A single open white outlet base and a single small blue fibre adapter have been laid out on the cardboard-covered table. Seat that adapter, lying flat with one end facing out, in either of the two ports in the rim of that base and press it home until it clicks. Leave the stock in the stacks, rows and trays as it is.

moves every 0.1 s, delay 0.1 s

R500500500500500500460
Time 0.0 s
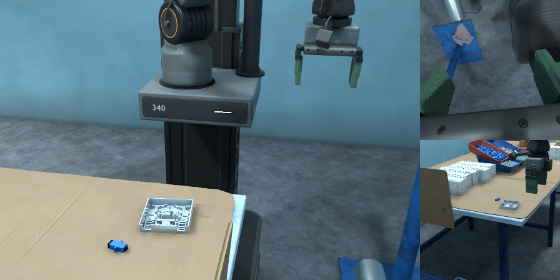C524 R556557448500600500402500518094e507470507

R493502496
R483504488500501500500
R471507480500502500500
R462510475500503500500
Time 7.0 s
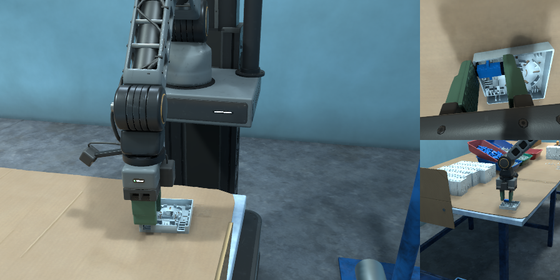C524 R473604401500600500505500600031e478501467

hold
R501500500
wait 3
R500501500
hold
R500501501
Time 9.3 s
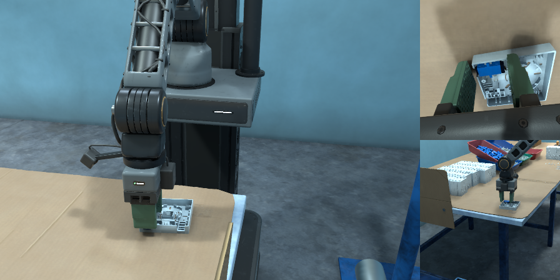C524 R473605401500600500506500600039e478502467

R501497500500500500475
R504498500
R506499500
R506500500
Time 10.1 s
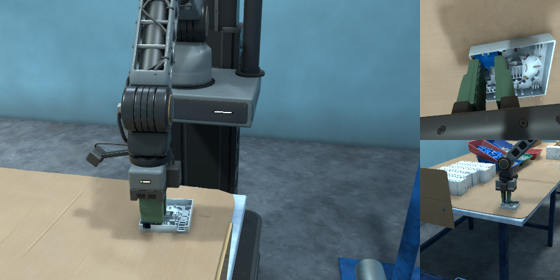C524 R476604401500600500506500600014e479501467

hold
hold
hold
hold
R500503500
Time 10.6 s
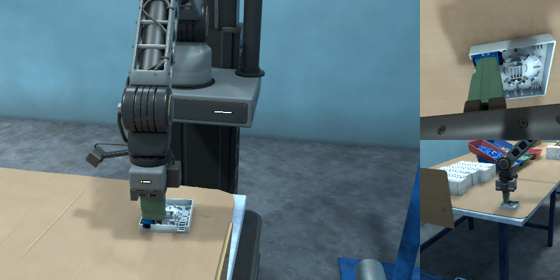C524 R476604401500600500505500600000e479501467

R500505500
R500506499
R500506500
R500508500
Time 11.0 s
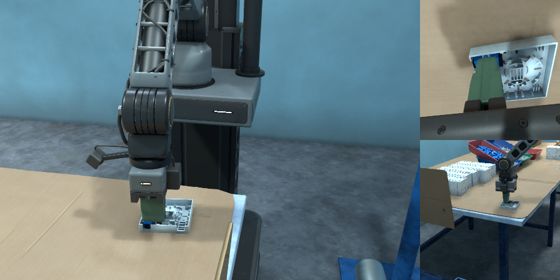C524 R476605401499600500506500600000e479502467

R500509500
R500509500
R500509500500500499500
hold
hold
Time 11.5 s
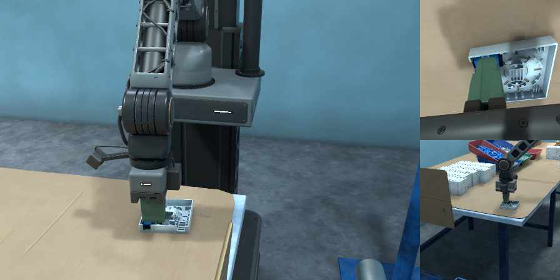C524 R476605401500600500506500600000e479502467

R500501500
R500492500500500500540
R500480500500500500540
R500472501500500500540
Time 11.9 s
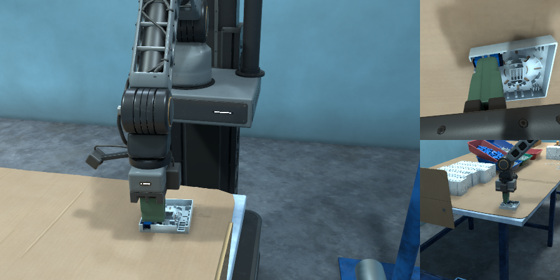C524 R476604400500600500506500600000e479501467

R500472500500500500540
R500475500500500500540
R500481500500500500540
R500488500500500500540
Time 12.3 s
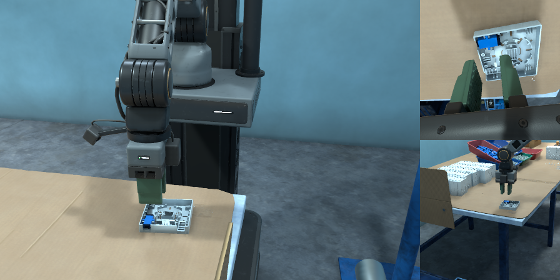C524 R476592401500600500506500600029e479495471

R500495500500500500540
R500499500500500500540
R500500500500500500538
hold
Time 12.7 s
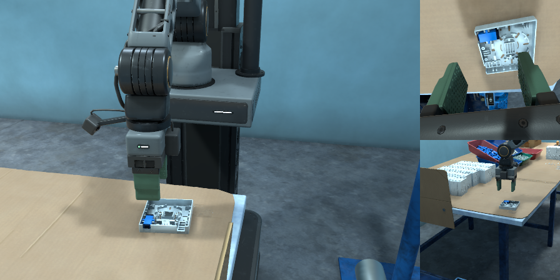C524 R476589401500600500506500600065e479493472

hold
hold
hold
hold
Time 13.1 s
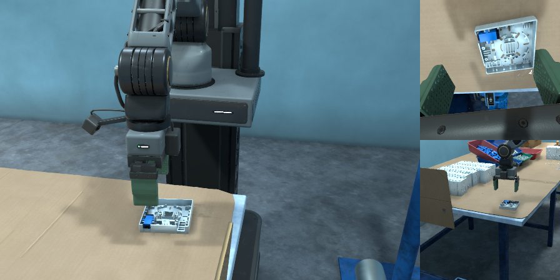C524 R476589401500600500506500600094e479493472

hold
hold
hold
hold
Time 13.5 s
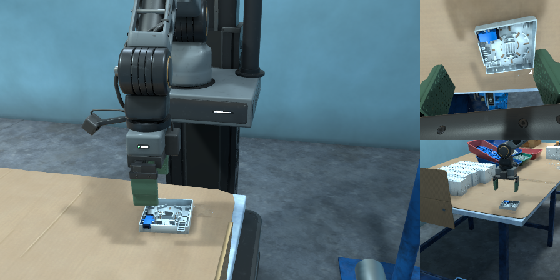C524 R476589401500600500506500600094e479493472

hold
hold
hold
hold
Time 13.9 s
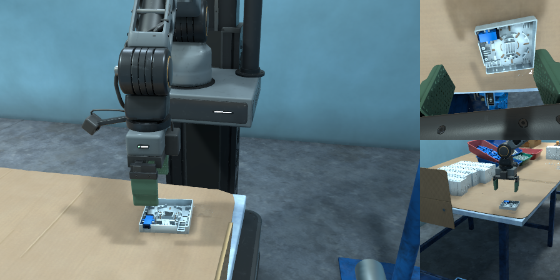C524 R476589401500600500506500600094e479493472

done
